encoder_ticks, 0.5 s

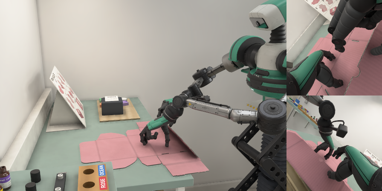R joints 45 49 -65 120 -2 -46 65, 518 -54 940, 50 20 -84, 78 33 54, 52, tips 15 16 124, 24 82 125, 6 82 125, -10 40 66, -21 39 60. L joints 61 24 -64 81 45 -59 21, 589 22 877, 1 0 -100, -87 50 -1, 79, tips 16 -1 124, 24 -94 125, 6 -96 125, -10 -40 66, -22 -39 60. Torso joints 285. Base. Camera 897 1092 1377, -22 -94 -25, -97 23 -1
2555,2604,1312,3415,2021,1525,2784,52,15,16,124,24,82,125,6,82,125,-10,40,66,-21,39,60,2737,2321,1320,2967,2558,1376,2291,79,16,-1,124,24,-94,125,6,-96,125,-10,-40,66,-22,-39,60,285,0,0,2048

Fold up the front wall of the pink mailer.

2625,2590,1274,3333,2167,1585,2693,50,14,16,124,24,82,125,6,82,125,-10,40,66,-21,39,60,2732,2311,1315,2938,2567,1387,2275,83,14,1,125,24,-94,125,8,-101,126,-9,-40,66,-21,-39,60,285,0,0,2048
